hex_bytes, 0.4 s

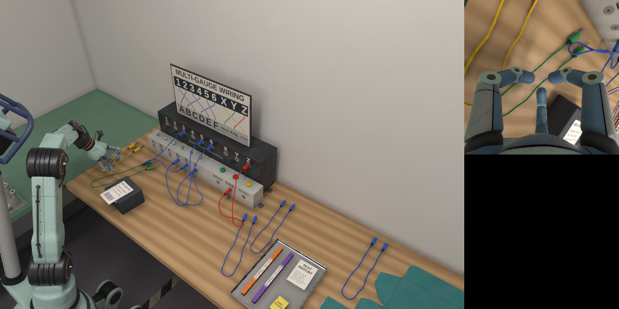R -560 1121 1275, 45 87 22, 76 -25 -60, 24, tips 0 -20 133, 18 10 133, -17 10 133. Base. Camera 1186, -2 65 76, 100 3 0

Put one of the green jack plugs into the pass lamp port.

83C82A8B6800800800D34800800800800800800800800800800800800
